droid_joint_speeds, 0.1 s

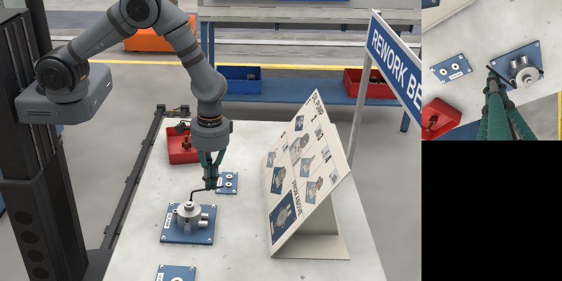R joints 62 -56 46 104 -9 34 -34, 510 -180 76, 0 0 -100, 34 -94 0, 2. Torso joints 867. Camera 600 -1120 794, -8 85 -52, 100 9 -1

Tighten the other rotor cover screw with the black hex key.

[-0.13, 0.18, -0.15, -0.10, -0.37, 0.48, -0.19, 0.75, 0.000]
